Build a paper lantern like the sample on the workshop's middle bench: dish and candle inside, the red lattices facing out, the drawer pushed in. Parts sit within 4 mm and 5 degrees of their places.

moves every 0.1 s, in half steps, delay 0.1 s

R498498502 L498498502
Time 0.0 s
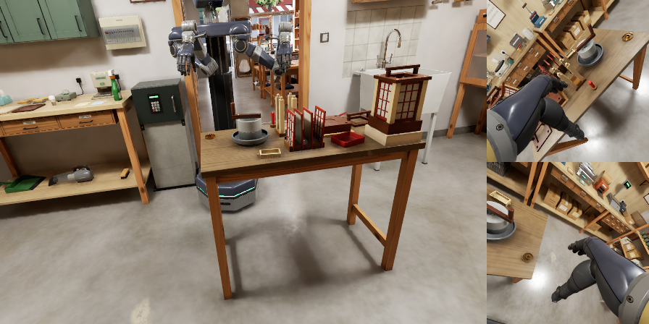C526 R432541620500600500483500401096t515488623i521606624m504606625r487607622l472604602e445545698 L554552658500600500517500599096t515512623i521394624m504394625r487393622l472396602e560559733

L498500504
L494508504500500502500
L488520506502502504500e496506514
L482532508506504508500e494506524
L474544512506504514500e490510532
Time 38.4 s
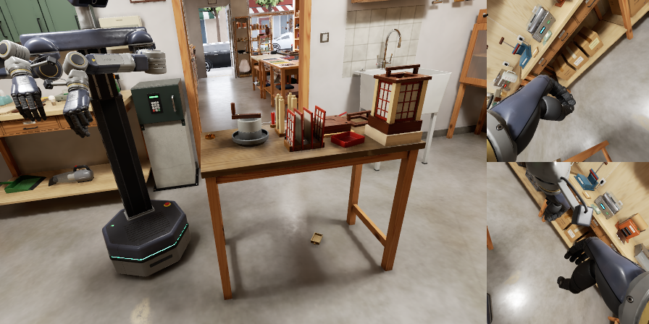C526 R317553493500600500552500415043t515518624i521576625m504577625r488577622l473579609e226511528 L360566474513599501495500600000t515457624i524449625m506449625r490458560l479460555e408521555

B456539465
B460536468
B464533471
B468528475
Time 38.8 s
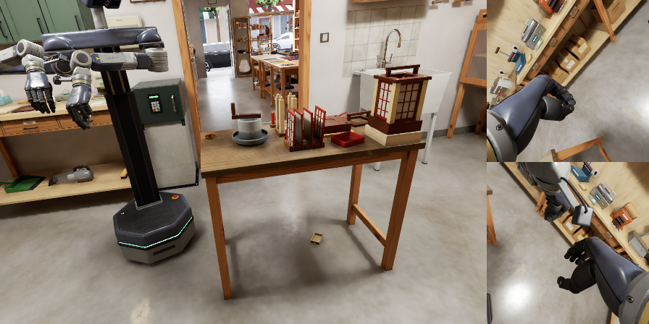C526 R310553518500600500543500410043t515518624i521576625m504577625r488577622l473579609e223511562 L351566495513599500505500600000t515457624i524449625m506449625r490458560l479460555e407521571

B474523479
B479518484
B485513488
B491508493
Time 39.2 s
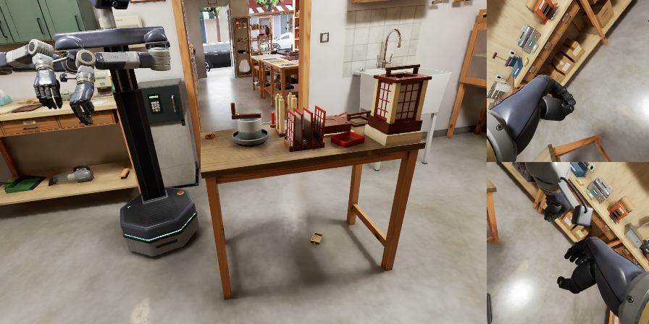C526 R307552531500600500538500408043t515518624i521576625m504577625r488577622l473579609e222511580 L347566506513599499510500600000t515457624i524449625m506449625r490458560l479460555e406521579

hold
B498505499
B495513497
B491522494
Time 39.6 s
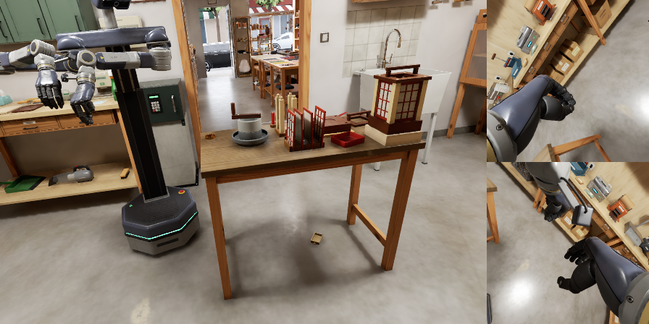C526 R308553533501600501537500407043t515518624i521576625m504577625r488577622l473579609e224511583 L347567507514599500511499599000t515457624i524449625m506449625r490458560l479460555e408521582

B487530493
B484538492
B482545490
B480550488
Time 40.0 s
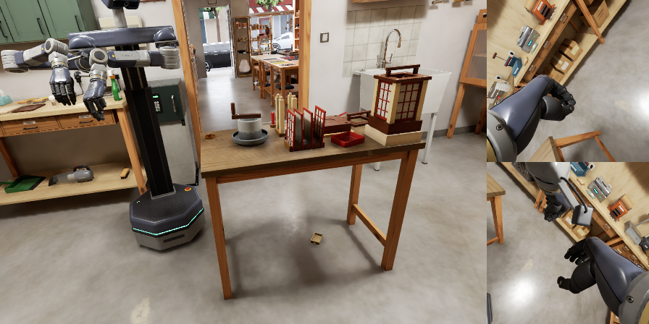C526 R318552547500600500535500406043t515518624i521576625m504577625r488577622l473579609e235511598 L357566520513599499513500599000t515457624i524449625m506449625r490458560l479460555e420521592

B478554487
B477558486
B476561485
B475563485
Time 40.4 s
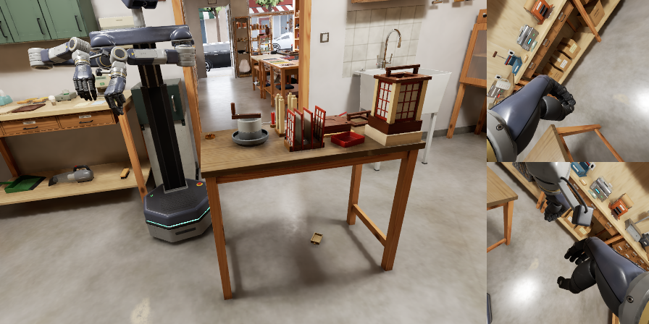C526 R333553566500600500531500405043t515518624i521576625m504577625r488577622l473579609e252511622 L370567538513599498518499598000t515457624i524449625m506449625r490458560l479460555e436521607

B474563485
B474563485
B475562486
B477559486
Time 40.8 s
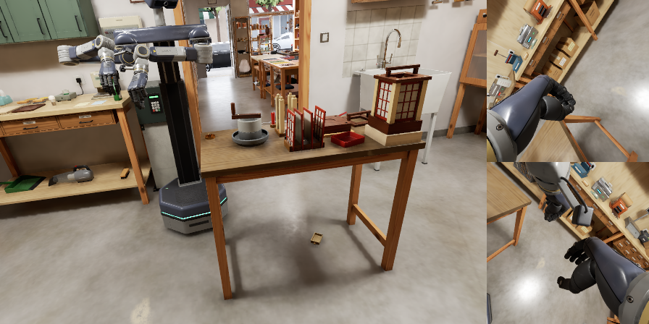C526 R351553588500600500527500404043t515518624i521576625m504577625r488577622l473579609e272511646 L387566558513599497522500598000t515457624i524449625m506449625r490458560l479460555e455521623

B478555487
B479551488
B482545490
B485538491
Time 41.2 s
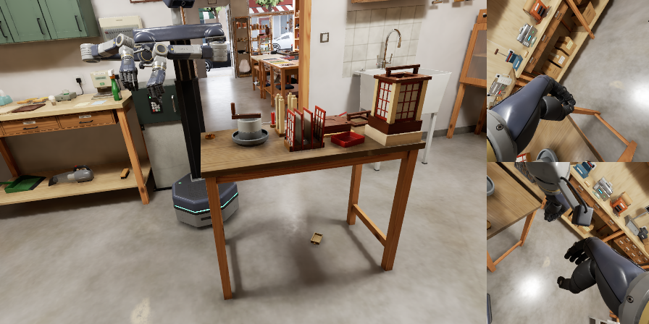C526 R366552604500600500523500403043t515518624i521576625m504577625r488577622l473579609e290511666 L402566573513599497526500597000t515457624i524449625m506449625r490458560l479460555e472521636

B487531492
B490524494
B494516497
B497508499
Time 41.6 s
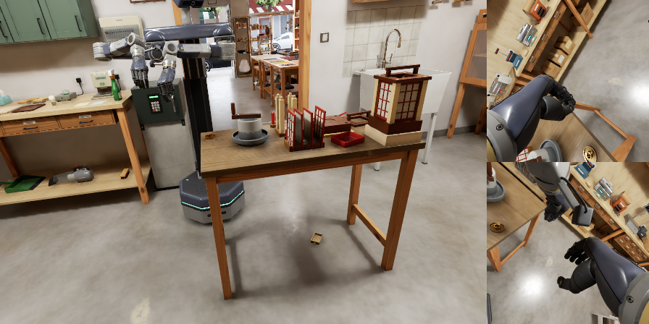C526 R374552612500600500521500402043t515518624i521576625m504577625r488577622l473579609e299511675 L409566580513599497527500596000t515457624i524449625m506449625r490458560l479460555e480521641

B499505499
B501509498
B503519498
B504529497
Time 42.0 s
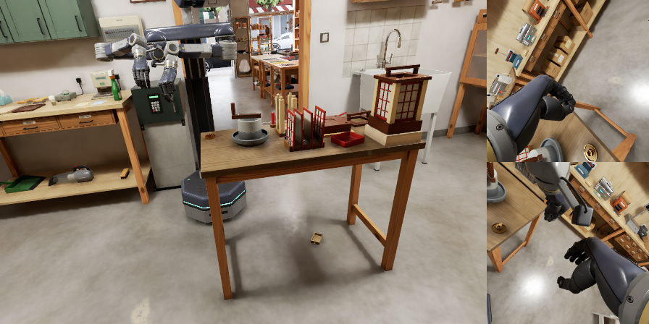C526 R376553612501600500521500402043t515518624i521576625m504577625r488577622l473579609e303511676 L410567580514599497528499596000t515457624i524449625m506449625r490458560l479460555e484521642

B505537496
B506545495
B508551495
B508557494
